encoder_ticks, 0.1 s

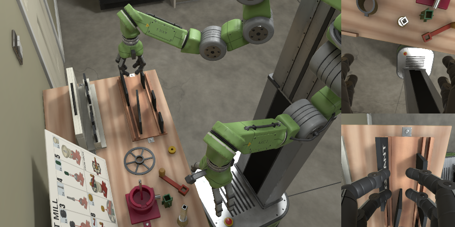R joints 32 -19 60 71 128 139 -77, 417 -403 988, 6 -1 -100, -99 13 -6, 22, tips 18 -19 147, 18 19 147, -18 19 147, -18 -19 147. L joints 3 -44 95 67 73 -163 160, 405 217 1085, 0 0 -100, 0 -100 0, 126, tips 18 74 147, 18 -74 147, -18 -74 147, -18 74 147. Torso joints 838. Base. Camera 711 542 2009, -27 -53 -80, -90 43 2
2415,1829,2730,2852,3508,3625,1167,22,18,-19,147,18,19,147,-18,19,147,-18,-19,147,2087,1551,3129,2805,2883,192,3868,126,18,74,147,18,-74,147,-18,-74,147,-18,74,147,838,0,0,2048

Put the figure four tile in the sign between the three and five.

2441,1761,2763,2869,3479,3646,1111,22,18,-19,147,18,19,147,-18,18,147,-18,-19,147,2087,1552,3128,2805,2883,193,3868,126,18,74,147,18,-74,147,-18,-74,147,-18,74,147,838,0,0,2048
